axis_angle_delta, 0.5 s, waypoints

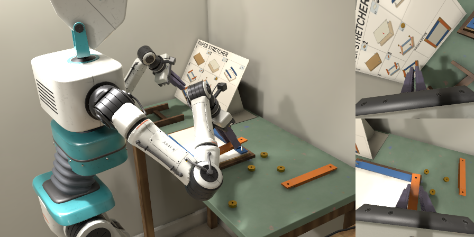R 452 -262 79, 51 1 -86, 2 -100 0, 29. L 576 214 122, 68 11 -72, -55 -57 -61, 6. Base. Camera -365 -1206 771, 49 76 -43, 82 -56 -7

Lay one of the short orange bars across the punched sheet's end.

right position: 0.7 1.0 -1.7; rotation: 0.00 0.00 -1.00 7.0; gripper: 0.0
left position: 0.0 -0.1 0.0; rotation: -0.25 -0.03 -0.97 0.1; gripper: 0.8
base: -0.1 0.0 0.0
